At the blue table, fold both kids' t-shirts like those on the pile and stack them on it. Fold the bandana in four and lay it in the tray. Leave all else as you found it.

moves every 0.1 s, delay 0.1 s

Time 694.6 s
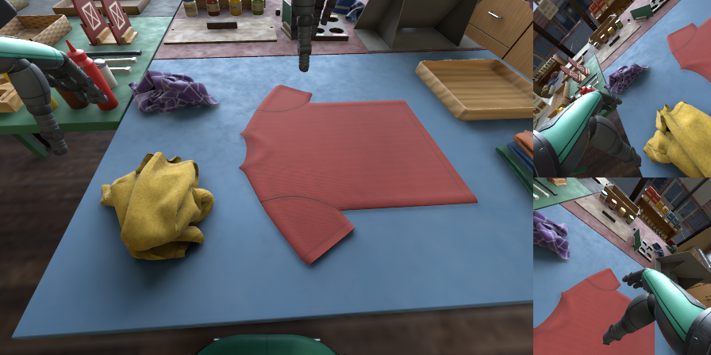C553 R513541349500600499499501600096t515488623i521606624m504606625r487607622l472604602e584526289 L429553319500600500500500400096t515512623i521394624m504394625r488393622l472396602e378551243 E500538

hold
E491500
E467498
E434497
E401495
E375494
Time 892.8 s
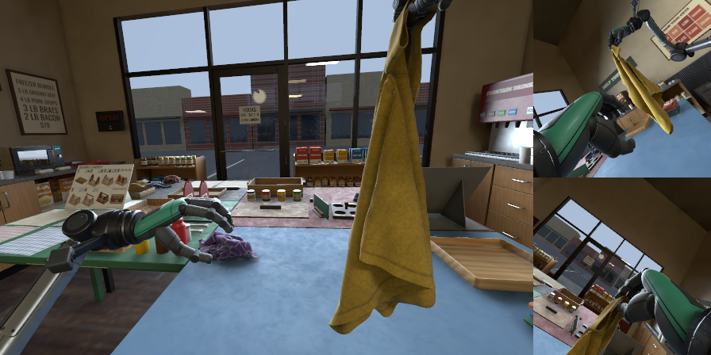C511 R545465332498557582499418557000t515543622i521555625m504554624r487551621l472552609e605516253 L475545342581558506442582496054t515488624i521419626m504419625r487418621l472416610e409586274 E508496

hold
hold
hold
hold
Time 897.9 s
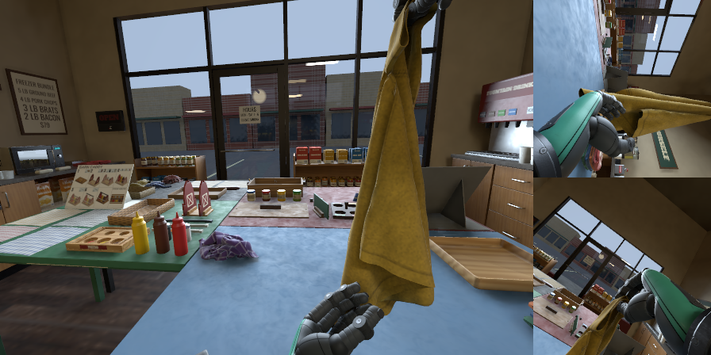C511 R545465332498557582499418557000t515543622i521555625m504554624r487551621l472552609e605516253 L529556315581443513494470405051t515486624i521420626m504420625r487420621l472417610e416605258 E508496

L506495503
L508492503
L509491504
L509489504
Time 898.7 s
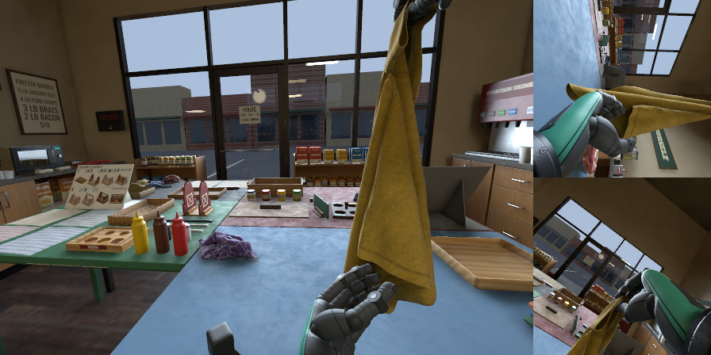C511 R545465332498557582499418557000t515543622i521555625m504554624r487551621l472552609e605516253 L535550317581443513494470405050t515485624i521421626m504420625r487421621l472418610e421602265 E508496

L502484500m501500500r500501500l500501499
L502485500t500495500i500503500m500501500r500505500l500506499
L501485500t500500501i500501500r500501500l500501500
L500488500t500496500i500503500m500502500r500505500l500504500
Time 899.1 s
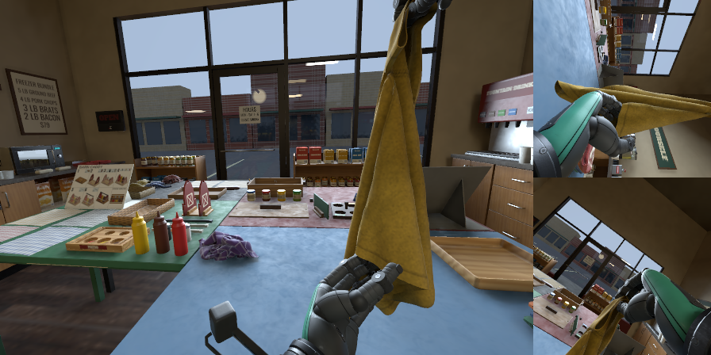C511 R545465332498557582499418557000t515543622i521555625m504554624r487551621l472552609e605516253 L536544318582444513494470405048t515484624i521422626m504421625r488422622l472421609e422599270 E508496

L500491500t500501500i500499500m500501500r500498500l500497500
L500495500r500498500
Lt500502500i500499500
hold
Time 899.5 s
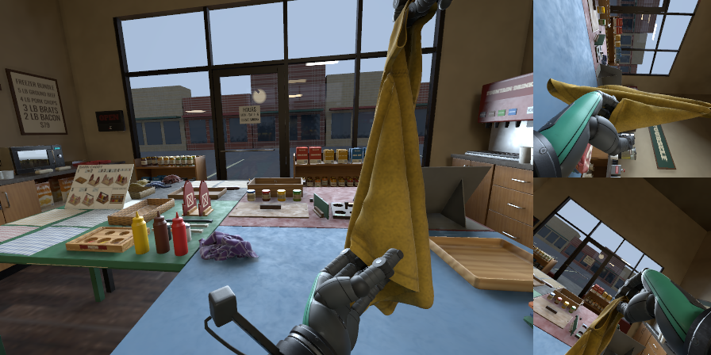C511 R545465332498557582499418557000t515543622i521555625m504554624r487551621l472552609e605516253 L536540318582444513494470405046t515483624i521422626m504422625r487423622l472420609e423597273 E508496

hold
hold
hold
hold
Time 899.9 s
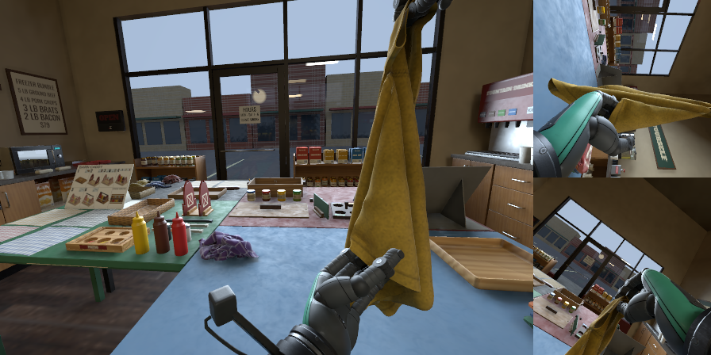C511 R545465332498557582499418557000t515543622i521555625m504554624r487551621l472552609e605516253 L536540318582444513494470405047t515484624i521422626m504422625r487422622l472419609e423597273 E508496

hold
hold
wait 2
Lt500499500i500501500r500503500l500504500
L500499501t500493499i500504499m500502499r500506500l500506500
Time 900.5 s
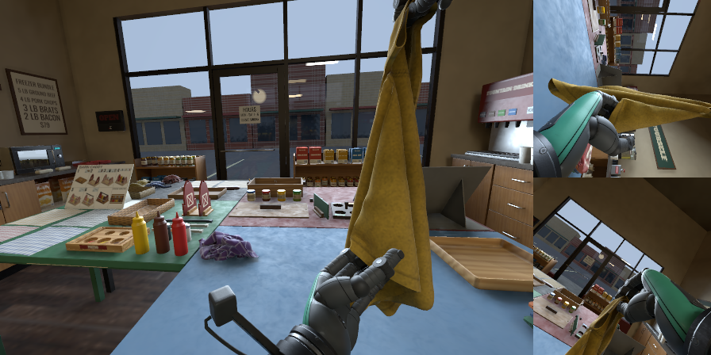C511 R545465332498557582499418557000t515543622i521555625m504554624r487551621l472552609e605516253 L536540318582444513494470405047t515484624i521422626m504422625r487422622l472420609e423597272 E508496

Lt500497500i500503500m500503500r500502500l500502500
Lt500493499i500504500m500502500r500504500l500504500
L500500500t500501500i500500501m500500501r500501500l500501500
Li500501500m500501500r500502500l500502500
L499500501t500496500i500503500m500502500r500504500l500504500
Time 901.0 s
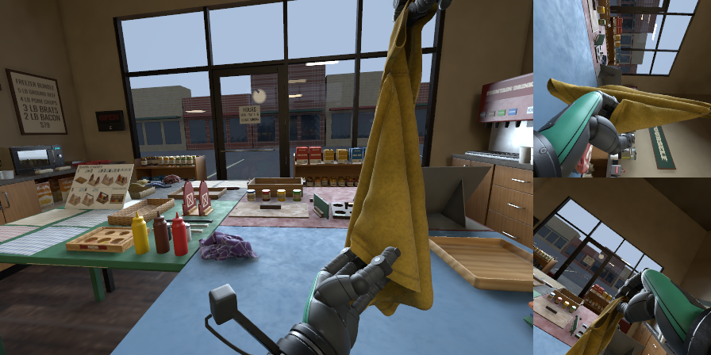C511 R545465332498557582499418557000t515543622i521555625m504554624r487551621l472552609e605516253 L536540318582444513494470405039t515479624i521426626m504424625r488427622l472425609e423596273 E508496

L499500502t500498501i500505500m500504500r500503500l500503500
L499501502t500497501i500506500m500505500r500505500l501505500
L499501502t500497500i500505500m500505500
Lt500495500i500506500m500505500r500505500l500505500
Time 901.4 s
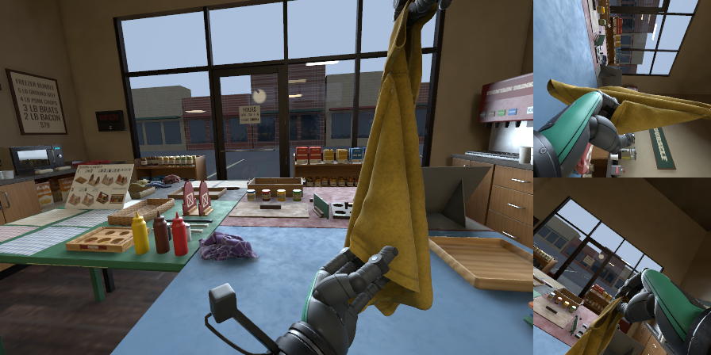C511 R545465332498557582499418557000t515543622i521555625m504554624r487551621l472552609e605516253 L535540319582444513494470405032t515477625i521431626m504429625r488432622l472430609e422596273 E508496

L500500502t500495500i500505500m500505500r500504500l500504500
L500500502t500496500i500506500m500505500r500505500l500505500
L499500502t500495500m500505500r500504500l500504500
L499500502t500495500i500506500m500505500r500505500l500505500
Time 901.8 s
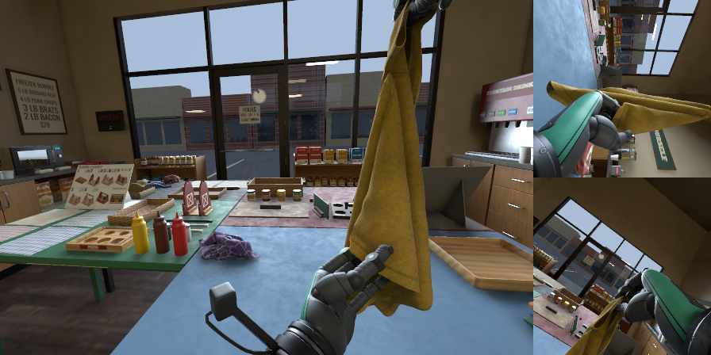C511 R545465332498557582499418557000t515543622i521555625m504554624r487551621l472552609e605516253 L535540320582444513494470405020t515471625i521438626m504435625r488437622l472435609e422596273 E508496

Lt500495500m500505500r500504500l500504500
L500500501t500495500m500505500
Lt500494498i500505498m500502499r500506500l500506500
Lt501486495i500509497m500504498r500506500l500506500
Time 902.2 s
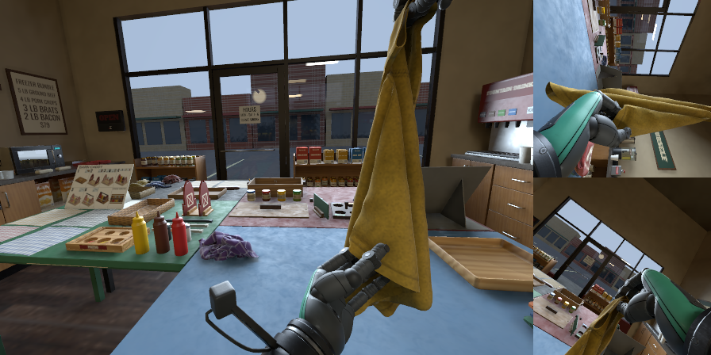C511 R545465332498557582499418557000t515543622i521555625m504554624r487551621l472552609e605516253 L535540321582444513494470405008t516465625i521443626m504441625r488442622l472440609e422596273 E508496

L499500500t502481493i499512496m500505498r500506500l500506500
hold
L500500500
Lt502486494i500510496m500502499r500501500
Lm500503499r500501500l500501500
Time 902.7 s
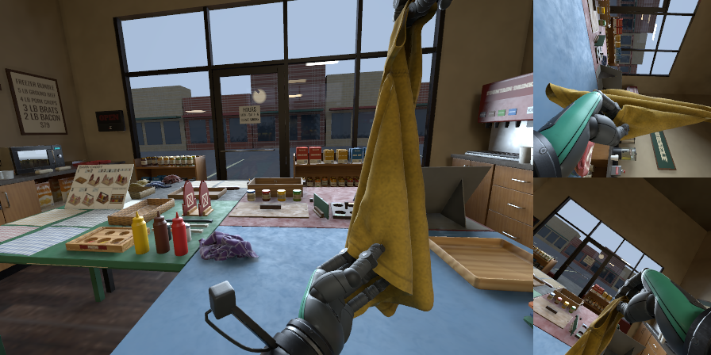C511 R545465332498557582499418557000t515543622i521555625m504554624r487551621l472552609e605516253 L535541321582444513494470405000t515459623i520446625m504445624r487448622l472446609e422596273 E508496

Lt502485494
hold
Li499511496r500501500
Ll500501500
hold
Lt501485494i498511496
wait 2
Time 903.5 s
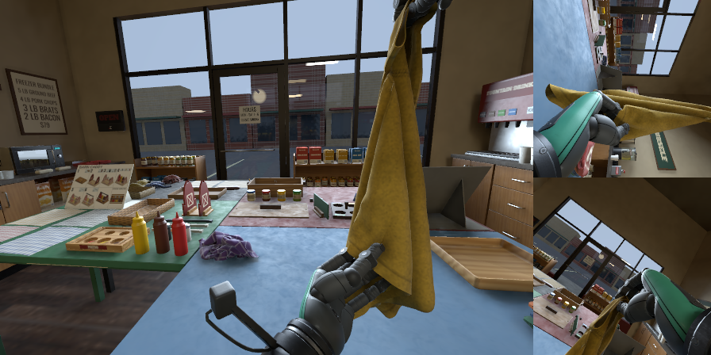C511 R545465332498557582499418557000t515543622i521555625m504554624r487551621l472552609e605516253 L535541321582444513494470405000t516458623i521447625m504446624r487450622l472448609e422596272 E508496

L498499501502500500500r500501500
R500500500 L497498501504500500500m500503499
R501500500 L495498502507501500500
R502500500 L494497502508501500500
R502500499499501500500 L493497502509501500500i499512495
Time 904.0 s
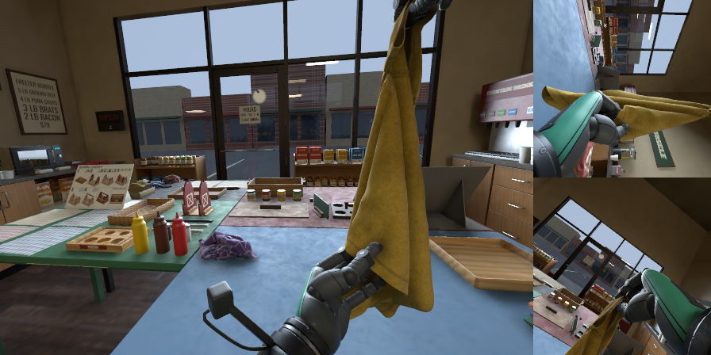C511 R546465332498557582499418557000t515543622i521555625m504554624r487551621l472552609e605516253 L534540321582443509494476403000t515459623i521447625m504446624r487451622l472448609e421597272 E508496

R502500499 L492496502511501501500m501502499
R502500499 L491495503512501501500
R503501500 L490495503513501501500
R503501500 L489495503513502502500t502485494
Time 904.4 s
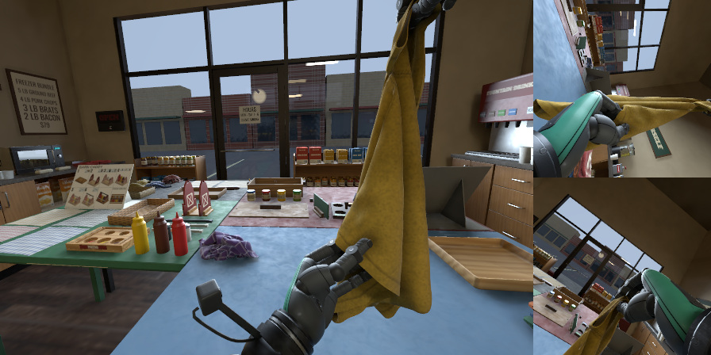C511 R547465332499558581499418558000t515543622i521555625m504554624r487551621l472552609e605516253 L531538322582443499492491401000t515458623i522447625m504446624r487451622l472448609e419598269 E508496

R503501500 L488493503514502502500
R503500499 L487491504515501503500l501501500
R503500499500501500500 L486492505516501503500
R504500500 L484490504516502504500
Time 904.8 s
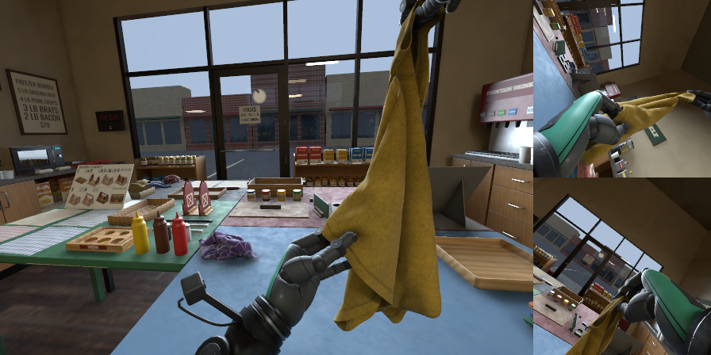C511 R548466332499558581499419558000t515543622i521555625m504554624r487551621l472552609e606517252 L525535323585449484490514401000t515457623i522447625m504446624r487451622l472449609e421603264 E508496

R504501500499501500500 L483490505516501505500
R504501500 L483487505517501506500
R504501499 L482486505517501507500
R504501499 L481484505517500507500t502486494
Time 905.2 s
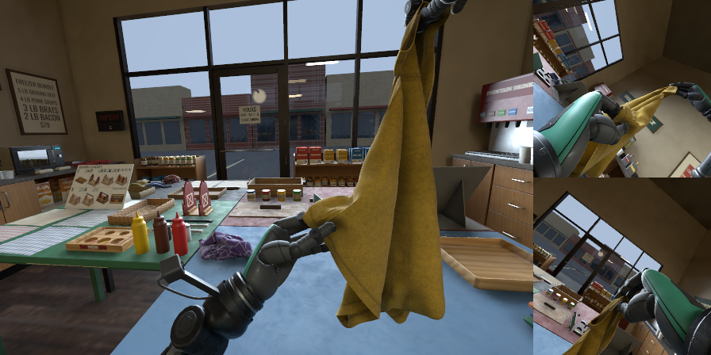C511 R550466332500559581500419559000t515543622i521555625m504554624r487551621l472552609e606517252 L519532324587460473486533407000t515457622i522447625m504446624r487451622l473449609e424605263 E508496

R504500500 L481482505517500508500
R504500500499501500500 L481481505517499509500e488481517
R504501500 L481480505516498510500
R504501500 L481478505516498510500
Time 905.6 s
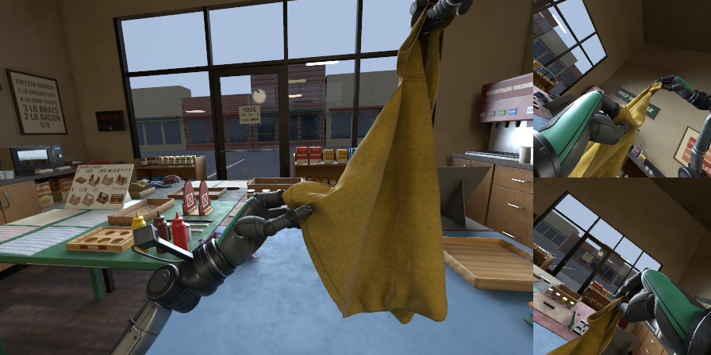C511 R552467332500559581500419559000t515543622i521555625m504554624r487551621l472552609e607518251 L511526326591479465481553418000t515456622i522447625m504446624r487451622l473449609e421599269 E508496

R504501499 L481477505516497511500
R505501499500501500500 L482476505515496512500
R505501500 L483474505514495512500
R504501500 L484474505513495512500
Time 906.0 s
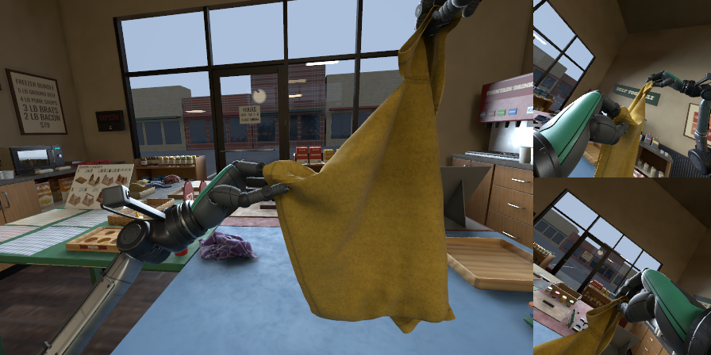C511 R553467332501559580501420559000t515543622i521555625m504554624r487551621l472552609e608519251 L503517329594502467474567431000t515456622i522447626m504446624r487451622l473449609e415588276 E508496

R504501500499500500500 L485474504513494512500
R505500499499501500500 L487473504512493512500m500503499
R505500499 L488473504511492512500
R504501499 L489474503511491511500
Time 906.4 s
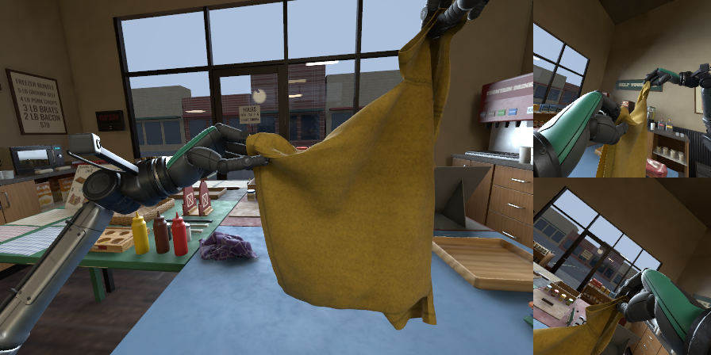C511 R556468332502560580501420560000t515543622i521555625m504554624r487551621l472552609e609519250 L497507331594525478467574441000t515456622i522447626m504446624r487451622l473449609e409575281 E508496

R504501500 L491474503510490511500
R504501500499501500500 L492474503509490510500e489467503
R505500500 L493475502508489510500
R504500499 L494477502507489509500
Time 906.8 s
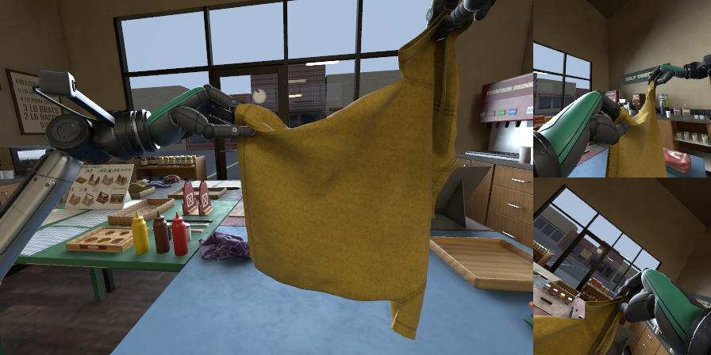C511 R557469332502560580502420560000t515543622i521555625m504554624r487551621l472552609e609520250 L492496333591542495462576447000t514455622i522447626m504446624r487451622l473449609e405561283 E508496

R504500499 L496478502507489508500
R504501500 L497480502506488508500
R503501500 L498480501505488507500
R503501500499501500500 L498481501505489506500
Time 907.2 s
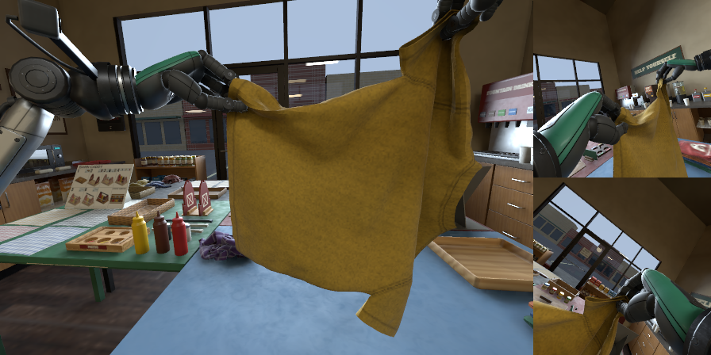C511 R559469332503561579502421561000t515543622i521555625m504554624r487551621l472552609e610520249 L490488335584553514461576448000t515455622i522447626m504446624r487451622l473449609e402550284 E508496

R503501499 L499483501504489505500
R503500500 L500485501504490504500
R503500500 L500487500503490504500
L501488500503491504500
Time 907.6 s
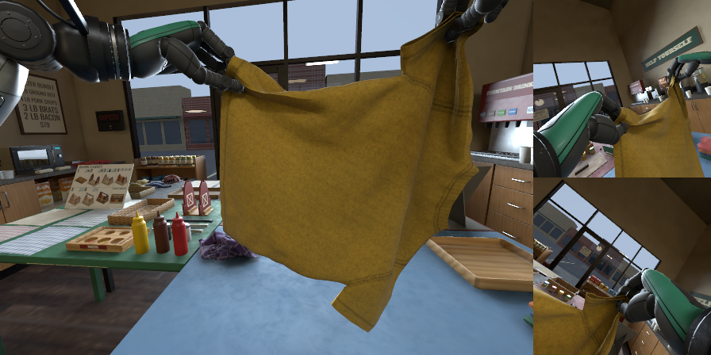C511 R561469332503561579503421561000t515543622i521555625m504554624r487551621l472552609e610521249 L489480336576558530463576447000t514455622i522447626m504446624r487451622l473449609e402541283 E508496

R502500499 L501489501502491503500
R502500499 L501491501502492502500
R502500500 L500492500502493502500
R501500500500501500500e501498497 L500493500501495502500
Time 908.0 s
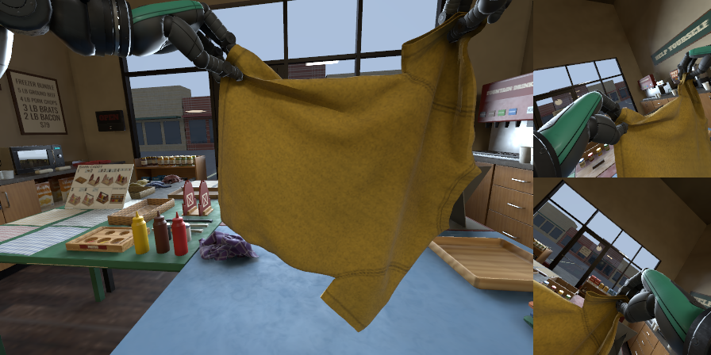C511 R561470332503561579503421561000t515543622i521555625m504554624r487551621l472552609e611521248 L489476337569560542467576445000t514455622i522447626m504446624r487451622l473449609e403536283 E508496

R501500500 L500494500501496501500
R501500499 L500496500501497500500
hold
hold
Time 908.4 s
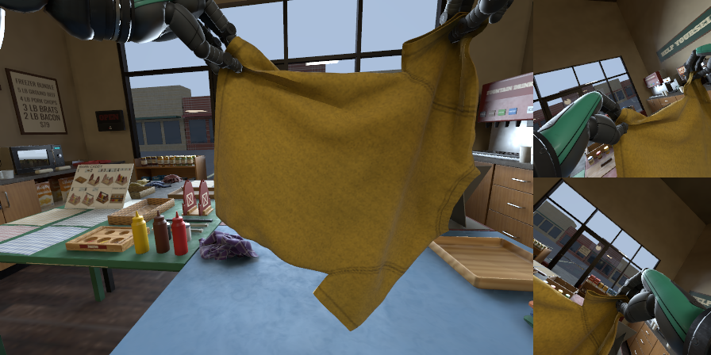C511 R562470332504561579503421561000t515543622i521555625m504554624r487551621l472552609e611520248 L489474338565560547469577444000t514455622i522447626m504446624r487451622l473449609e404533283 E508496

L500500499
hold
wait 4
E498506
E489527
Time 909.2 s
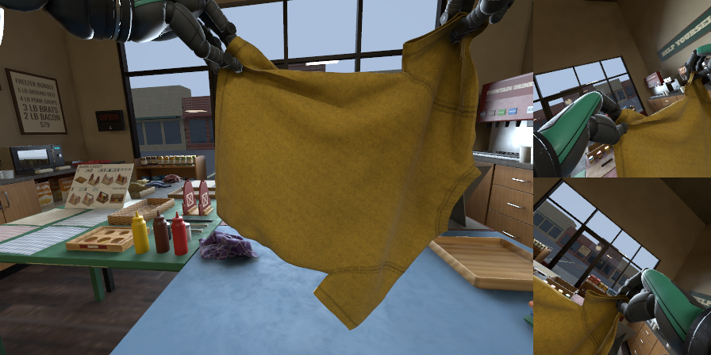C511 R562470332504561579503421561000t515543622i521555625m504554624r487551621l472552609e611520248 L489474337565560547469577444000t514455622i522447626m504446624r487451622l473449609e404533283 E508496

E476558
E464589
E457606
E457604
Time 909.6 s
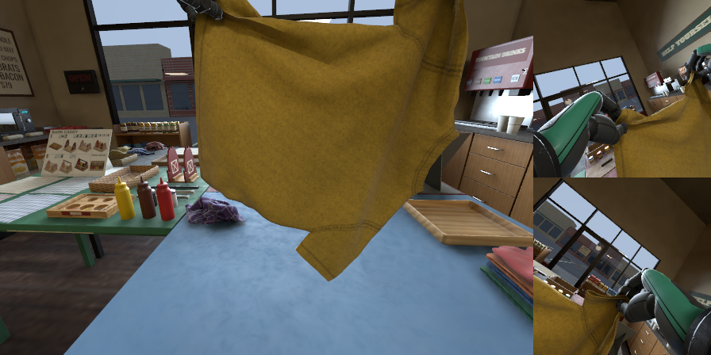C522 R554465337498561579499421561000t515543622i521555625m504554624r487551621l472552609e609516256 L481469336561560552474577442000t514455622i522447626m504446624r487451622l473449609e400529276 E504507

E466581
hold
hold
hold
